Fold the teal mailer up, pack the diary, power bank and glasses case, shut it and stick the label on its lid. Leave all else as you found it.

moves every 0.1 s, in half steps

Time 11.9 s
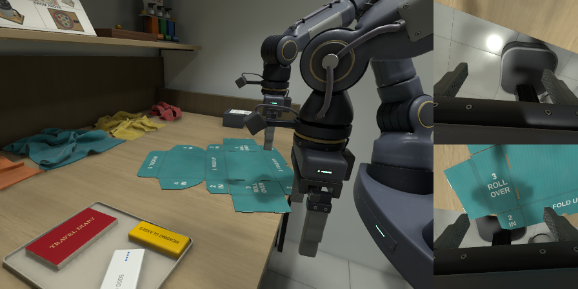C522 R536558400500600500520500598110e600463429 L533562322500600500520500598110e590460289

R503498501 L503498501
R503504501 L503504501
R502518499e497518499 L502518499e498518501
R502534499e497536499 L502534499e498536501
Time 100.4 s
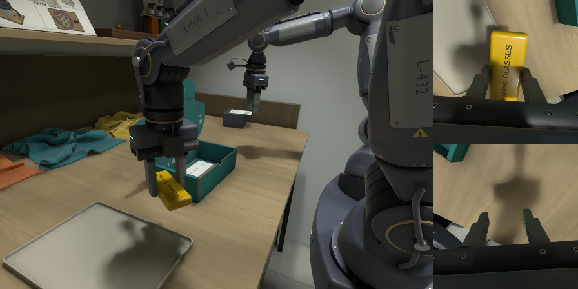C522 R532550457500600500480500598050e607471441 L478565348500600500587500549044e533472304

L527496567500570500500
L522500592499562498500
L517502613502550499500
L516502623502544499500
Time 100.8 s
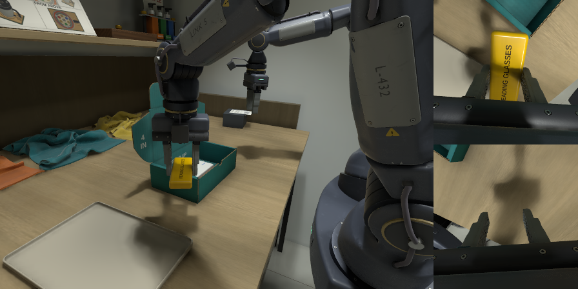C522 R532550457499600500480500598050e607471441 L482565367500600500600500504044e527474311

L517502625500544500500
L516502628501544502500
L517502625503544501500
L517502625502544499500
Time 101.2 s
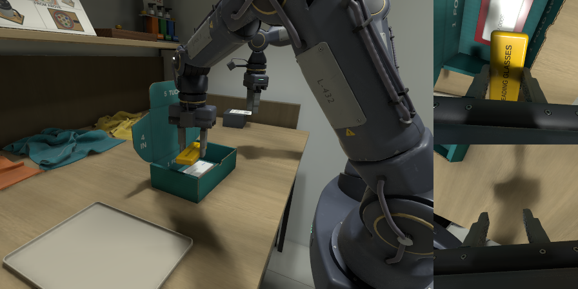C522 R532550457499600500480500598050e607471441 L485566395500600500596500470044e518480329

L515502612500540500500
L510500570501524502500
L503500523
hold
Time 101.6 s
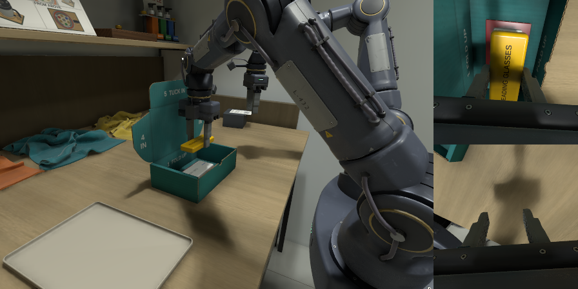C522 R532550458499600500480500598050e607471441 L487566411500600499588500453044e515486341

L500498496
L501498497500500500500
L501498497
L501512497e488510499
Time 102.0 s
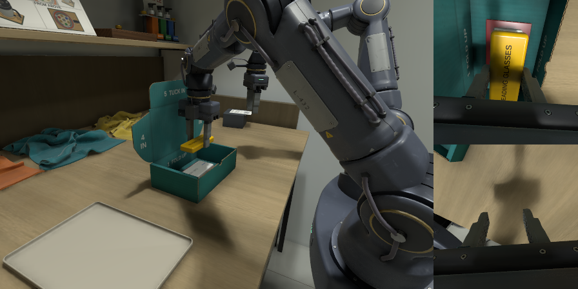C522 R532550457499600500480500598050e607471441 L487566411500600500588500453044e515486341

L501538497e484516504
L501564497
L501574497
L501562497
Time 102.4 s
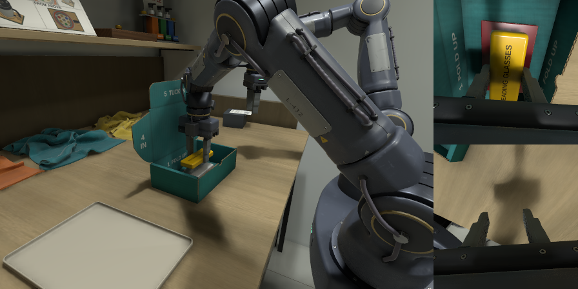C522 R532550457499600500480500598050e607471441 L487580411500600499588500453044e512490343

L502538499
L502518499
L501512497
L501508497
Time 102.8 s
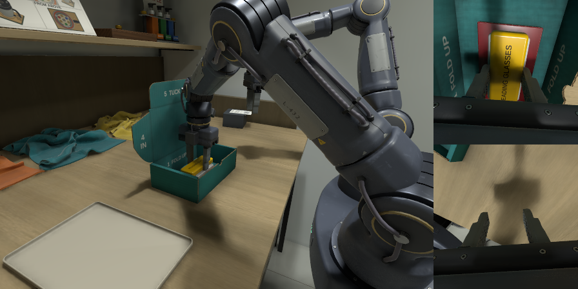C522 R532550457499600500480500598050e607471441 L487584411500600500588500453044e510492344

hold
hold
L502498499
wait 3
L501498497500500500510
L501498497500500500508
hold
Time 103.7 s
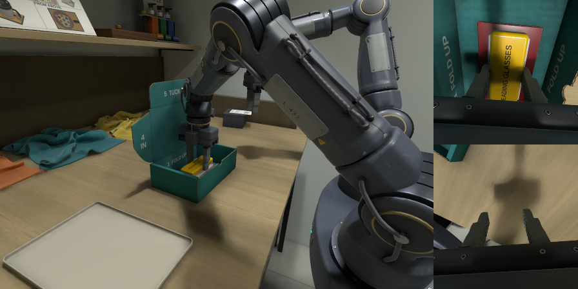C522 R532550457499600500480500598050e607471441 L487584411500600500588500453046e510492344

hold
hold
hold
L502486499
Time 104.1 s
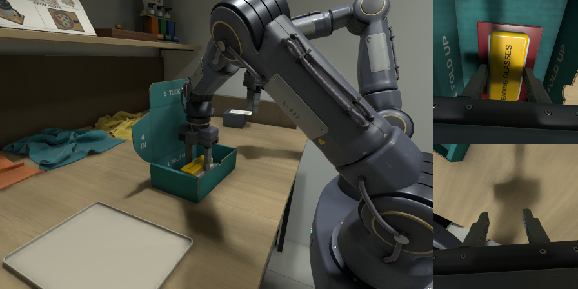C522 R532550457499600500480500598050e607471441 L487584411500600500588500453052e510492344

L502452499
R491498500497496504500 L500420496
R467498502488482516500 L496406484502500499500
R446498506480470526500 L489408467504500498500
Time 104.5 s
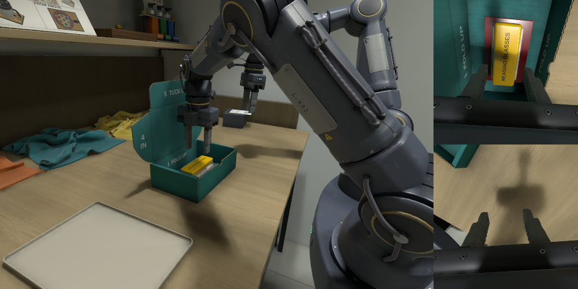C522 R527550458492599493471504596050e606472442 L486567409500600501588500453052e514487340

R440496507476466531500 L480414441506500494500
R442494506476468531500 L474424421508500494500
R439494505476468531500 L471424411511500494500
R442494506476466531500 L470426414511500494500
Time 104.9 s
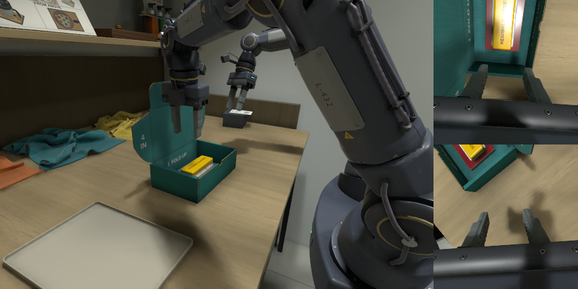C522 R514549460475592471446512584050e602477449 L480550392504600508588500453052e518480323

R444496505477466533500 L466426416511500492500
R442494506477466533500 L453432430511500492500
R444492505476466531500 L427446457513500491500
R446494506476468531500 L407468491515500490500
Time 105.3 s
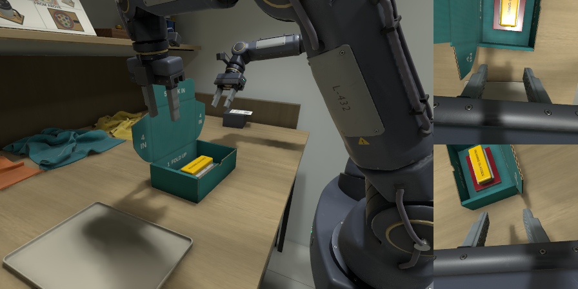C522 R501548461465577447424510565050e594487460 L467537380511598518588499453052e518480314

R445498502476468531500 L397488519515500490500
R446504492478472527500 L411510534513500491500
R455518474485480519500 L450540534509500495500
R465530460492488511500 L485556526
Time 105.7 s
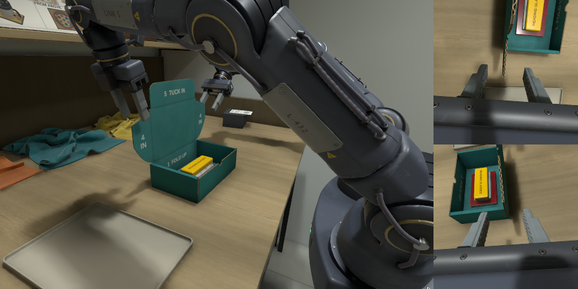C522 R490551458464563431412503548050e584502468 L451542387517595526588498452052e505492324

R473534453 L506560520
R481532460499500503500 L510552515
R491516480 L506528506
hold
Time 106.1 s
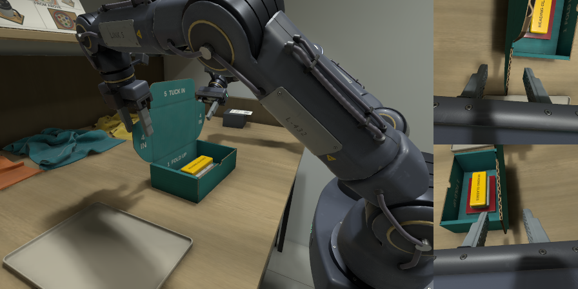C522 R486556452464561430412502547050e581504468 L452550389516595526588498453052e503494324

hold
hold
R502500499502500499460 L503498501502500499460
R502500499500500500460 L503498501502500499460
R504498498500500500460 L502498499500500500460
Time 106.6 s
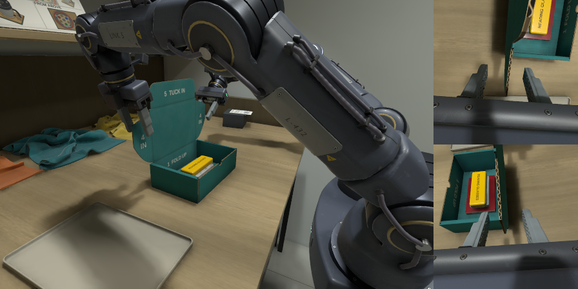C522 R486556452464561430412502547040e580504468 L452550389517595526588498453051e503494323

R504498498500500500460
R502498499500500500467 L502498499500500500460
L501500497500500500470
hold
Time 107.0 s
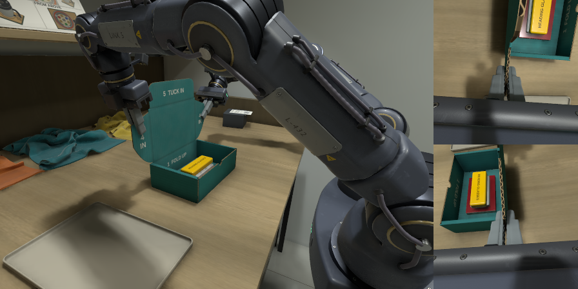C522 R486556452464561430412502547003e580504468 L452550389517595526588498452002e503494324

hold
L502498499
hold
R504498498500506500500 L504498498500494500500
R504498495502518499500 L507498496500482500500
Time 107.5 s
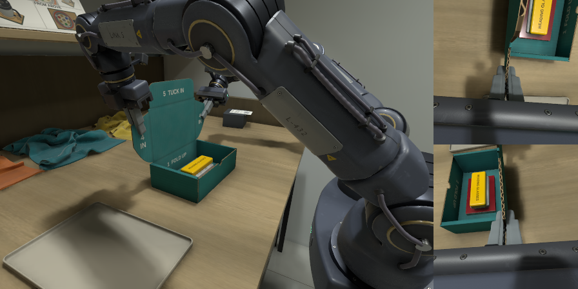C522 R486556452462562431414503550002e581504468 L453550389516595526590497456002e503494323

R508498494503530501500 L511498494500470500500
R512498489502538499500 L513498495500460500500
R512498489502544499500 L516498496500454500500
R511498487502548499500 L516498496498452501500
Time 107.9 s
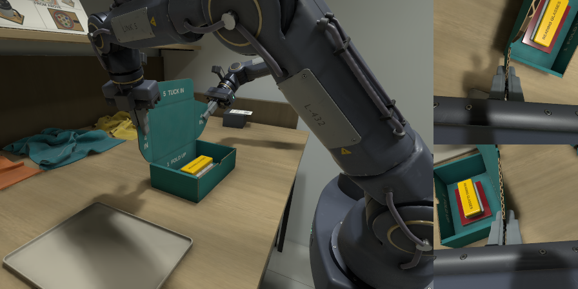C522 R488556450443562446433502574002e592494466 L455550388506595530599498485002e509488319

R510498485502550499500 L519498497498450501500
R509498484502552499500 L520498499498448501500
R508500482503554496500 L519498501498446501500
R508500482503554496500 L518498504498444501500
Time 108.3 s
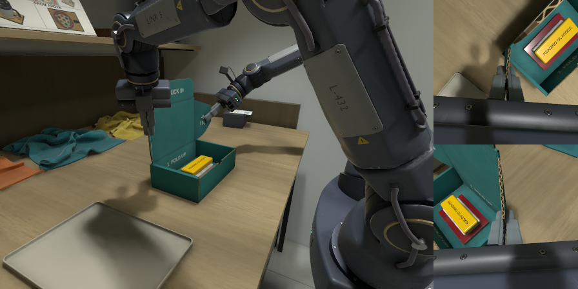C522 R490556447428562470463502593002e601482457 L458550388495595530598498520002e517481317

R507500483502550499500 L517498507498448501500
R503502485502542499500 L514498506497456499500
R501502486501536497500 L512498505497464499500
R501502488501532497500 L512498505497468499500
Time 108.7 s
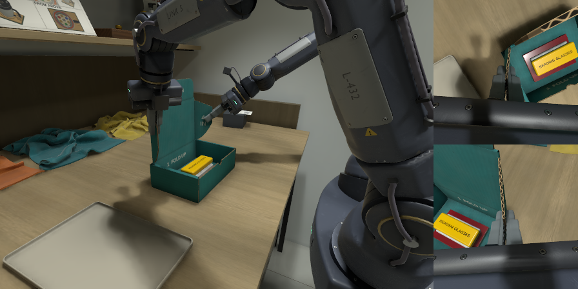C522 R491556444422563497496501600002e601473443 L461550389486595526585499552002e522477318

R501502488502532499500 L512498505498468501500
R499504489499530498500 L511498508499470498500
R499504489499530498500 L511498508499470498500
R499506489501530497500 L509498509497468499500
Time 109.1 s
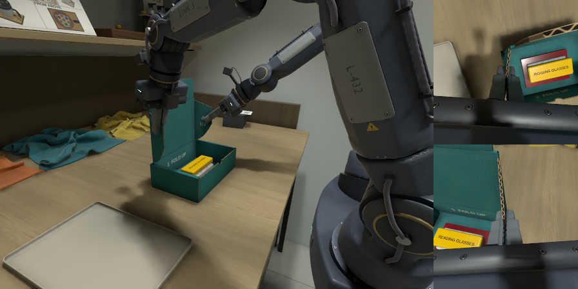C522 R491556442424563517523501597002e595468423 L463550391479596521568499573002e525475321

R496506488501534497500 L509498509497464499500
R496506488501536497500 L509500509499464498500
R494508489501538497500 L509500509499464498500
R495506491502536499500 L510500510498464501500
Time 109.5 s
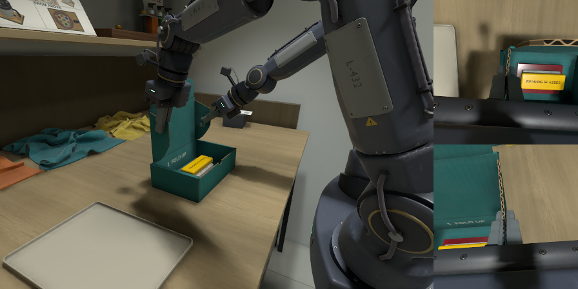C522 R490555439432563538549501587002e586470391 L464550393474596514546500589002e527474326

R504510491508522511500 L516504500506478511500
R514518492515506524500 L525510491513496525500
R521520493518498529500 L531514486516502530500
R520520494518498529500 L526516486516500530500
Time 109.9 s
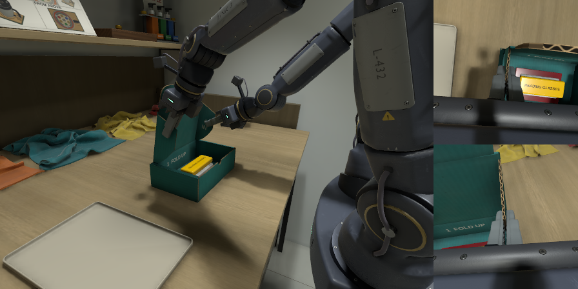C522 R493558437424544547553501585002e585471390 L469553391456587521541499591002e535470321

R516522492518500529500 L524518485517500532500
R515522490518502529500 L524520485516498530500
R514518492515502524500 L521518489513498525500
R511516494512500518500 L518516491511500521500
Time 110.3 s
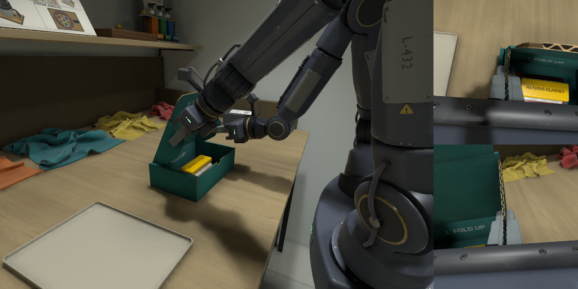C522 R496562436416521551552503585002e574477390 L473557389438572531542497591002e544466319

R509514495511500517500 L516514492509498518500
R507510496508502514500 L513512495508498511500
L508506498505500504500
R502502499
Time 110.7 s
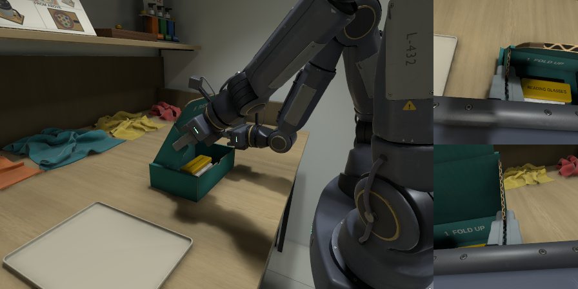C522 R497563435415512552552504585002e567483386 L475558388432565534542497591002e547465322

R500500500502500499500
hold
hold
L503500501500500500540
L503500501500500500540
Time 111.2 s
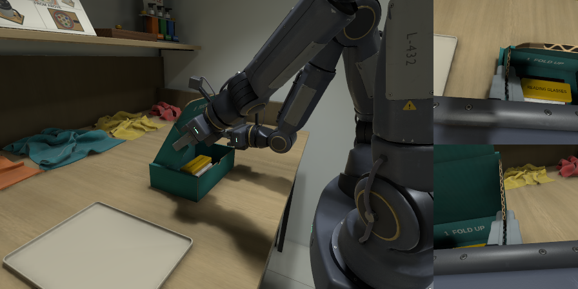C522 R497563435415512551552504585002e566483386 L475558388432565533542497591002e547466322

L503500501501500497540
R503500501 L503500501501500497540
L502500499500500500540
L502498499500500500540
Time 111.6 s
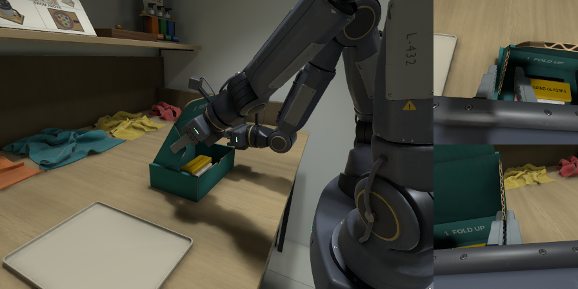C522 R497563435415512551552504585002e566483386 L475559388433566534542496591033e547466322

L502498499500500500537
hold
hold
hold
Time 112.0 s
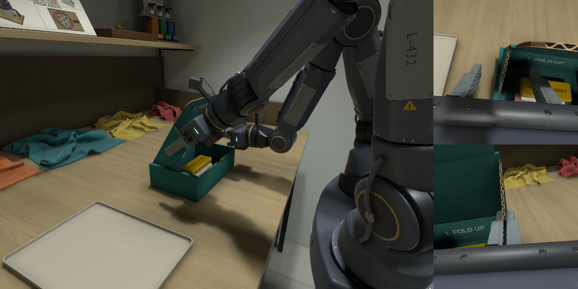C522 R497563435415512551552504585002e566483386 L475559388433566534542496591070e547466322

L515484494
L538460482
L552444479493506499500
L555440489481518499500
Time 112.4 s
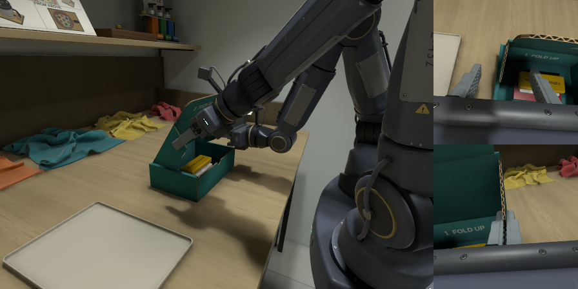C522 R497563435415512551552504585002e566483386 L480553385433566534542497591070e551465311

L551446498472526494500
L548448504467532493500
L541450510463536495500
L535452515463538495500
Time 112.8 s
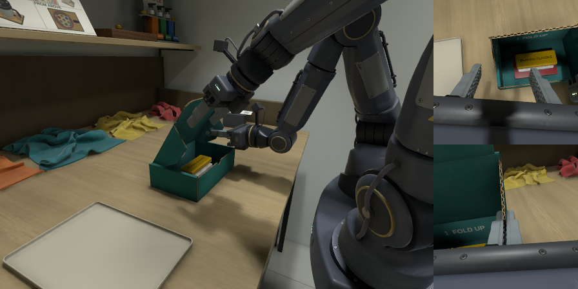C522 R497563435415512551552504585002e566483386 L492540385443576531563516576070e553466300

L530452518465540494500
L519456524468540495500
L510458527469542494500
L504458532469544494500
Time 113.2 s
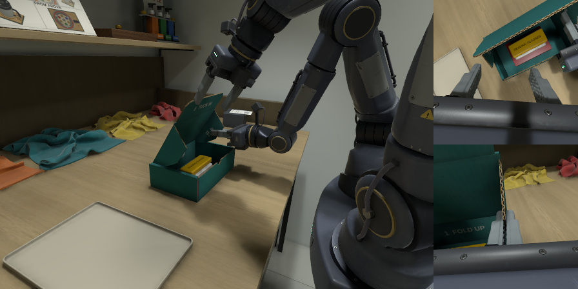C522 R497563435415512551552504585002e566483386 L496530390456586526583528548070e552465304

L497460533470542495500
L494464535473542496500
L490468537475544495500
L484474542475546495500
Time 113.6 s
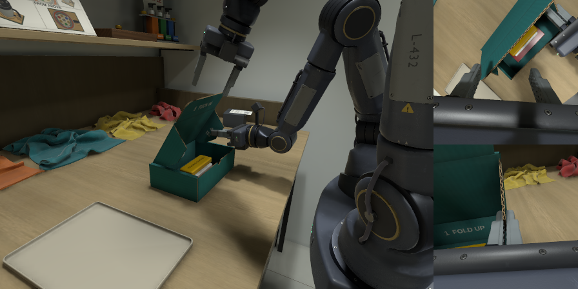C522 R497563435415512551552504585002e566483386 L494522398468593519594531512070e548465316

L478484548476546497500
L473494551478546498500
L469502553482546496500
L466508555482548496500
